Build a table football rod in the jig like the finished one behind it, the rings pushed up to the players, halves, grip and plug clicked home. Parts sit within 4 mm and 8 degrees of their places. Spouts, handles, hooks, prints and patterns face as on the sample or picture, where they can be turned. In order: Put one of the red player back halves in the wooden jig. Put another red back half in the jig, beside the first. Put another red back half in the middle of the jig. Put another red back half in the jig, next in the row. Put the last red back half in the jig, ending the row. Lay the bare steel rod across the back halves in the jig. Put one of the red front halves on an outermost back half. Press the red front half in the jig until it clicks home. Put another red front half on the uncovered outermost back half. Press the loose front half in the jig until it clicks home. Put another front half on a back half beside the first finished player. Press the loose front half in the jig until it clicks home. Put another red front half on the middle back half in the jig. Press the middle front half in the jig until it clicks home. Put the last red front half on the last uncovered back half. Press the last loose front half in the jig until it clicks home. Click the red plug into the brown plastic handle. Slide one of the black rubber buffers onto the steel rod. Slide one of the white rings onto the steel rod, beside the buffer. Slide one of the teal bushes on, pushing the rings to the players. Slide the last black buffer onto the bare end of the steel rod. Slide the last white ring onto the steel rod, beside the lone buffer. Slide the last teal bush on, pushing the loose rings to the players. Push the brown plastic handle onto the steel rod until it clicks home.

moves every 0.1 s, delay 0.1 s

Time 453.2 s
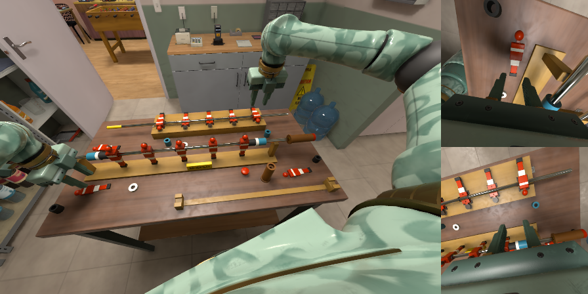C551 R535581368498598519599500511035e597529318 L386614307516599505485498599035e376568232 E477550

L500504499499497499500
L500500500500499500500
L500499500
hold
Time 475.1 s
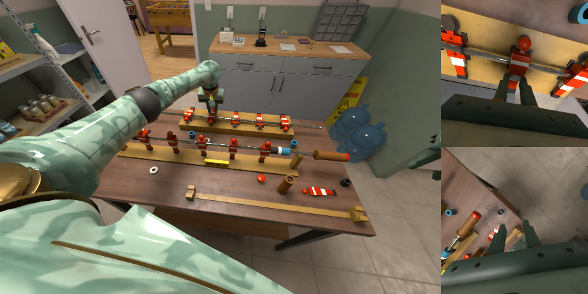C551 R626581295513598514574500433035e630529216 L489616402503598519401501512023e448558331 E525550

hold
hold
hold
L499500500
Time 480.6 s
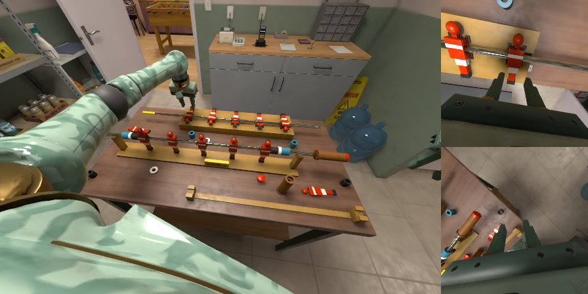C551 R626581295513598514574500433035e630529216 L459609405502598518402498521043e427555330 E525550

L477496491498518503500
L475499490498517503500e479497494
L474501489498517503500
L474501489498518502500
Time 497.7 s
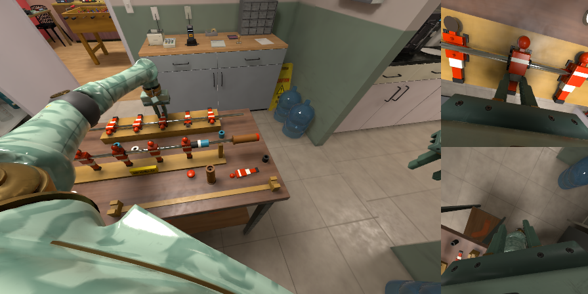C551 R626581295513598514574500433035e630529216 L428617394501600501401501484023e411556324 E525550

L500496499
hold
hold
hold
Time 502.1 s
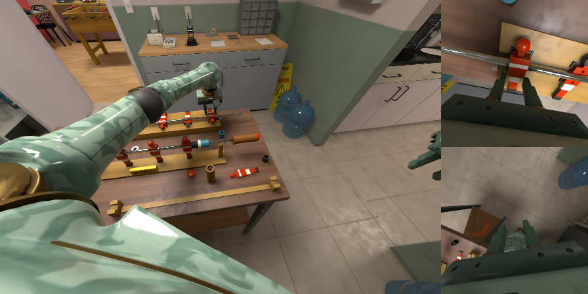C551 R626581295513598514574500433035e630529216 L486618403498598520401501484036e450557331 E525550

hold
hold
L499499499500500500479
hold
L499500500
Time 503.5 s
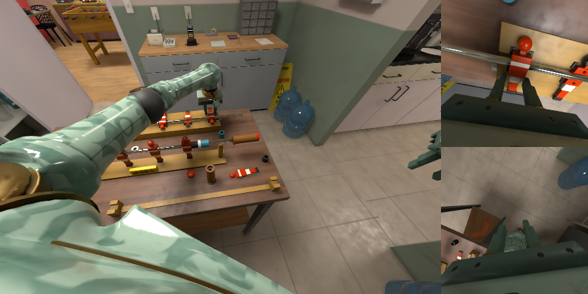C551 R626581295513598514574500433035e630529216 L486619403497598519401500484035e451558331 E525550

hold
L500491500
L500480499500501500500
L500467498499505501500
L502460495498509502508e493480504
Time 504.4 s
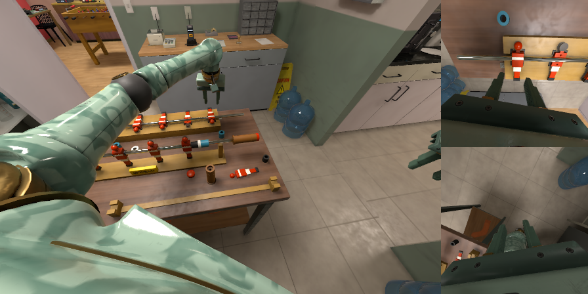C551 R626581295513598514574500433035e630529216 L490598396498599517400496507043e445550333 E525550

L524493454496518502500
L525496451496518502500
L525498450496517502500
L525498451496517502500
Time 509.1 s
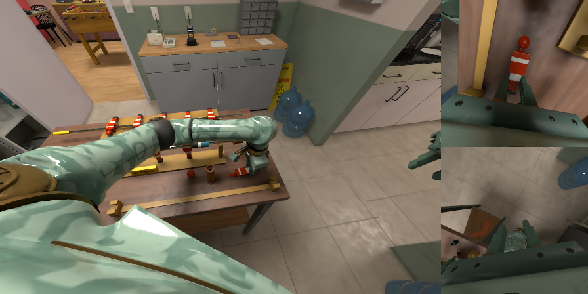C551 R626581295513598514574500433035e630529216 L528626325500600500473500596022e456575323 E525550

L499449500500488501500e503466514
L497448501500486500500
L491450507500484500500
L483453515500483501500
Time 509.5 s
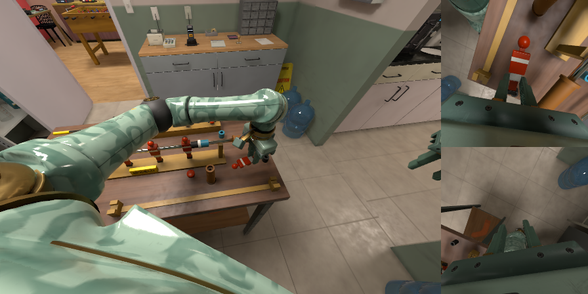C551 R626581295513598514574500433035e630529216 L528606325501600500457500590022e456561329 E525550

L473466523499483501500
L466480531499483500500e467484504
L461491535500484500500e464495501
L460497536500486500500e464498499
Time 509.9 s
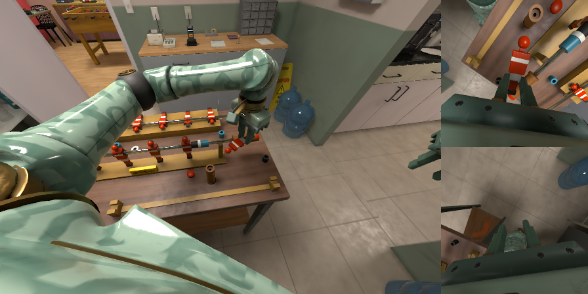C551 R626581295513598514574500433035e630529216 L517591334500600500436500577022e446548333 E525550

L460499535500487501500e466499497
L460499535500486501500
L460500535501486500500
L459500536501487500500
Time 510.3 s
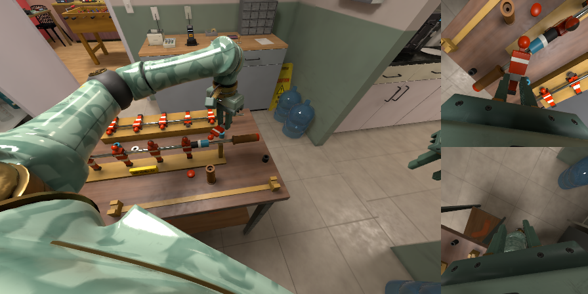C551 R626581295513598514574500433035e630529216 L500590350500600499421500561022e431547332 E525550

L460500536500487501500
L460499536500486501500
L460499535501486500500
L460499535501487500500
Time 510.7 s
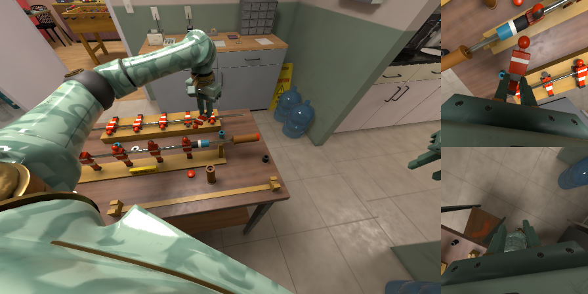C551 R626581295513598514574500433035e630529216 L483590365500600499410500544022e422546330 E525550

L459500536501487500500
L460500536501486500500e496501499
L460501535500486501500e501502500
L461504535500486501500
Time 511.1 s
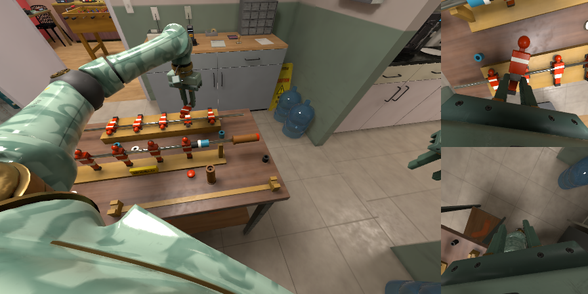C551 R626581295513598514574500433035e630529216 L465590381501600500403501525022e417546328 E525550

L464513533501484500500
L469524528502483500500
L479534520501484501500
L489540511501486501500
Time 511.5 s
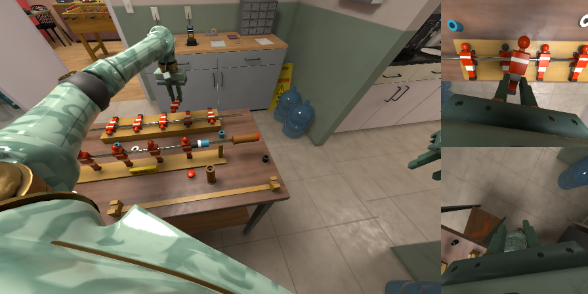C551 R626581295513598514574500433035e630529216 L449596395501600499400501502022e420548329 E525550

L497534505501489501500
L499524501501493500500
L501512499
hold
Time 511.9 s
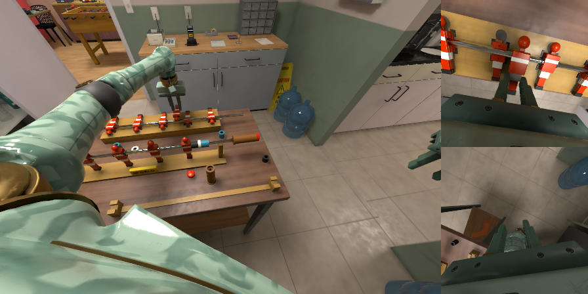C551 R626581295513598514574500433035e630529216 L446609398500600500401500486022e424553329 E525550

hold
hold
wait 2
L507501500
L515503501
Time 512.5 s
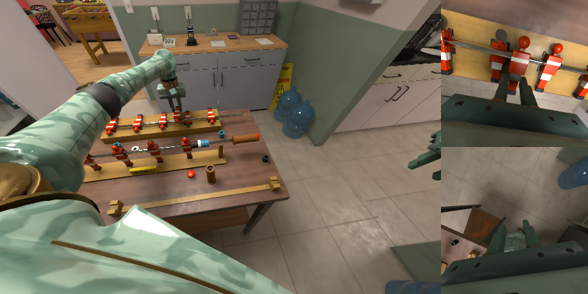C551 R626581295513598514574500433035e630529216 L446611398500600500401500485022e424554329 E525550

L521504501
L522504501
L517504501
L511504501
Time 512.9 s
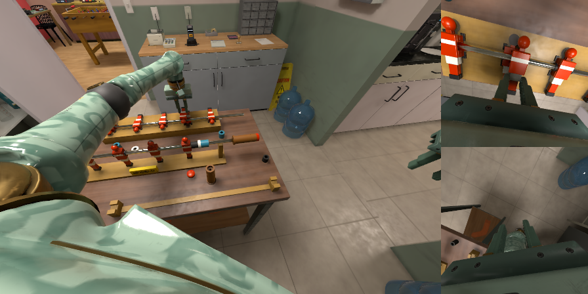C551 R626581295513598514574500433035e630529216 L454613398500600500401500485022e430554330 E525550

L506504500501500499500
L502503500
hold
hold
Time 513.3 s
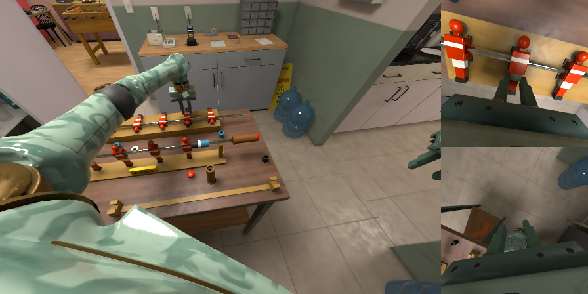C551 R626581295513598514574500433035e630529216 L458615399501600501401501485022e432555331 E525550

hold
L499500499
hold
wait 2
L500501500
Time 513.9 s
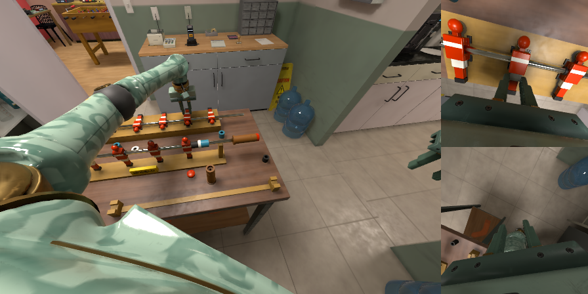C551 R626581295513598514574500433035e630529216 L457615399501600501401501485022e432555330 E525550

L499502500
L499503500
L499503499
L500503499
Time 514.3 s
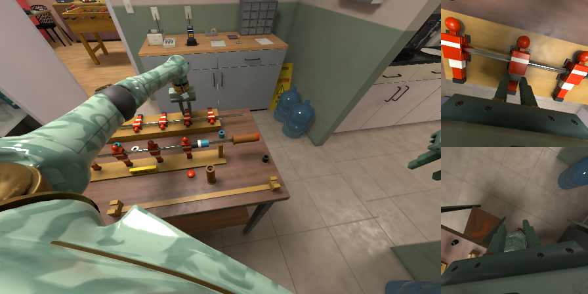C551 R626581295513598514574500433035e630529216 L457616399501600501401501484022e432556330 E525550

L500502500499500500512
L500501500
hold
hold
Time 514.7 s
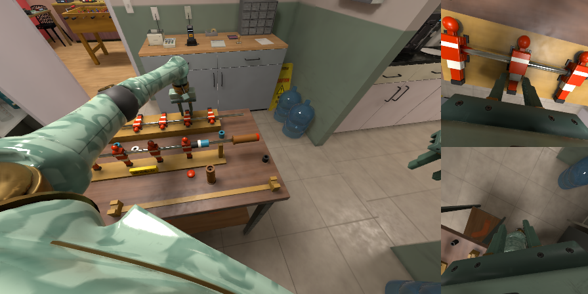C551 R626581295513598514574500433035e630529216 L457617399501600500401501485034e433556331 E525550

hold
hold
L500493499
L500487498
L501487493
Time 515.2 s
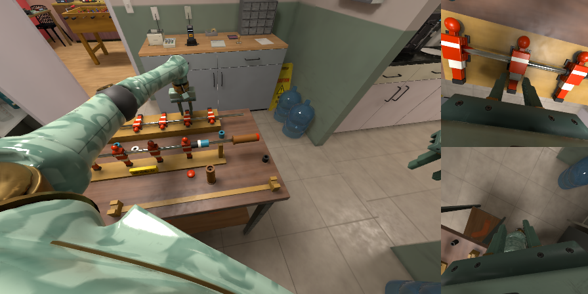C551 R626581295513598514574500433035e630529216 L457615399501600500401501485034e433556331 E525550

L502491486500499500473
L503497479
L502500477500500500500
L501503484
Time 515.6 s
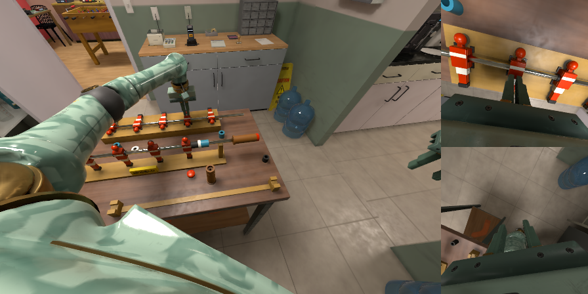C551 R626581295513598514574500433035e630529216 L458613392501600501401501484005e425556329 E525550

L501506494
L501508499
L500509500
L500511500
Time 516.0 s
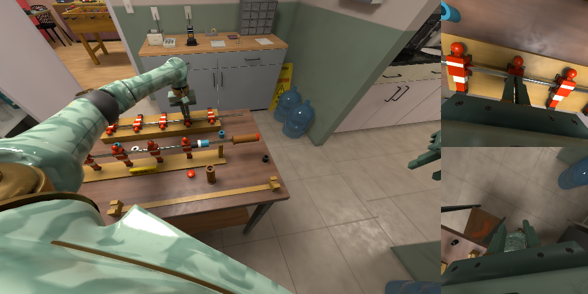C551 R626581295513598514574500433035e630529216 L458615390501600500401501484005e421557328 E525550

L499516499
L499521499
L499524500
L499524500
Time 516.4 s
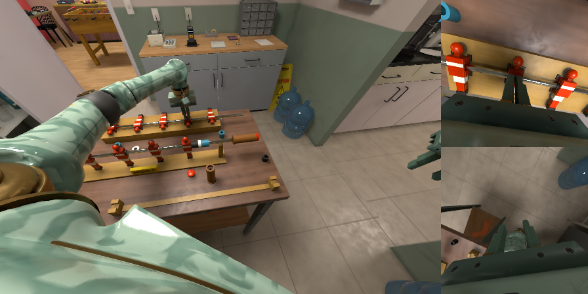C551 R626581295513598514574500433035e630530217 L459615391501600502401501484005e421558329 E525550

hold
hold
hold
L499516500
L499508500500499501500
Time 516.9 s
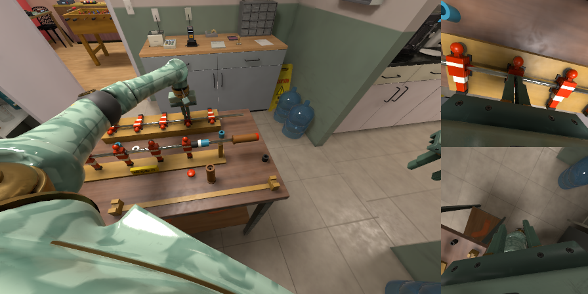C551 R626581295513598514574500433035e630530217 L459615391501600501401501484005e422558329 E525550

L499502500
L499496501500500500530
L498494505
L498494511
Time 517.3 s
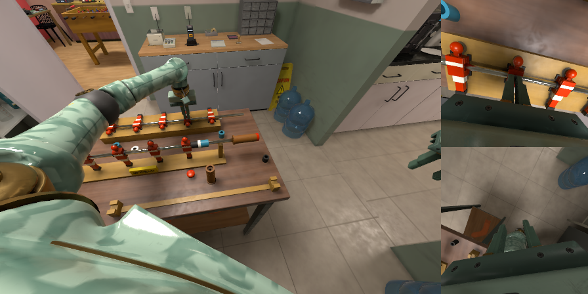C551 R626581295513598514574500433035e630529216 L458614390500600501401500483006e421557327 E525550

L497499519
L497503524
L498508517
L499511506
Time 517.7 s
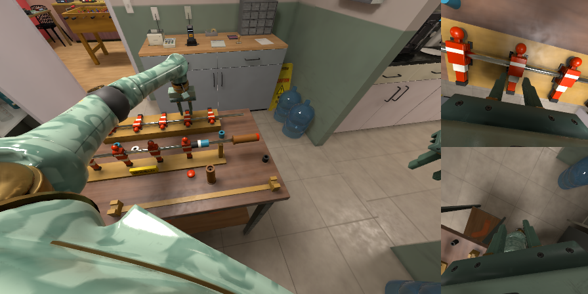C551 R626581295513598514574500433035e630529216 L457614397500600500401500484035e430556330 E525550

L499508500
hold
hold
L500500500500500500480
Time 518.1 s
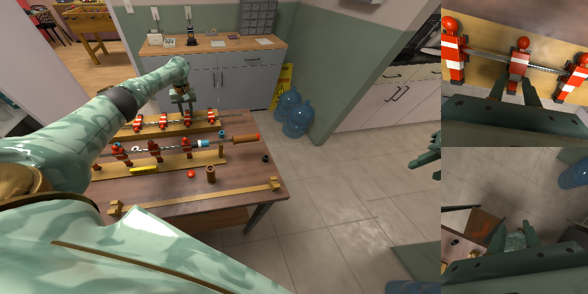C551 R626581295513598514574500433035e631529216 L457617399500600501401500484035e433557330 E525550

hold
hold
hold
hold
L500498499
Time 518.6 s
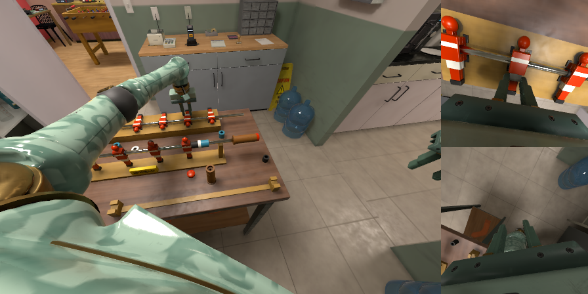C551 R626581295513598514574500433035e630529216 L457617399500600501401500484023e433557330 E525550

L500497499500499500490
hold
L500498500500500500500
hold
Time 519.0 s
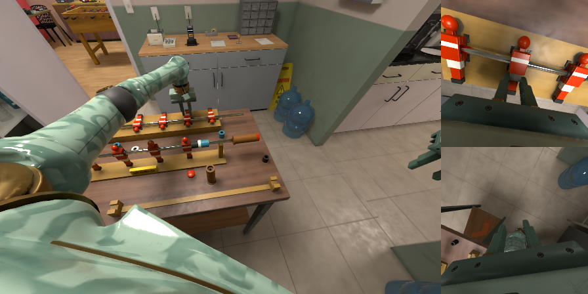C551 R626581295513598514574500433035e630529216 L457617399500600501401500483022e433557330 E525550

L500499499
hold
hold
hold
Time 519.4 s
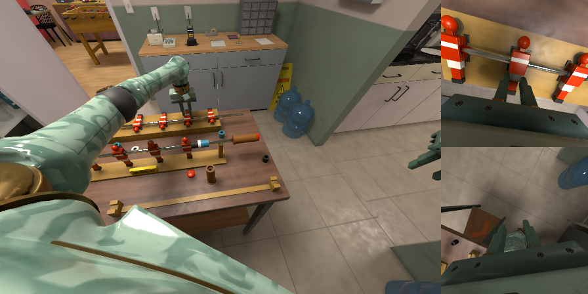C551 R626581295513598514574500433035e630529216 L457617399500600501401500483022e432557330 E525550

hold
L499500500
L499501500500500500513
hold
hold
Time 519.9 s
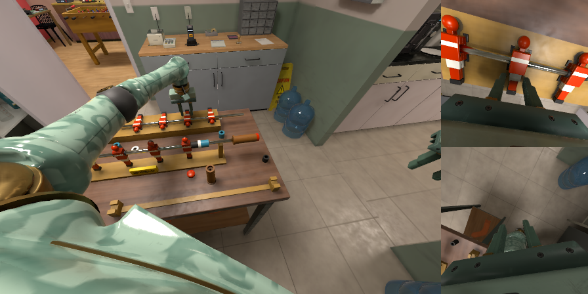C551 R626581295513598514574500433035e630529216 L457617399500600501401500483035e433557330 E525550

hold
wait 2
L500491500
L500480499
L500467497
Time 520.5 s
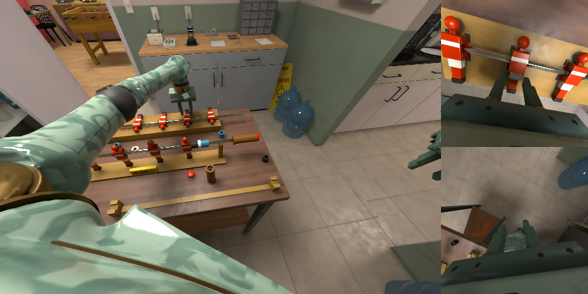C551 R626581295513598514574500433035e630529216 L457615399500600501401500483035e433556330 E525550

L500458494500500500516e485481500
L503457482
L505462468
L506474457
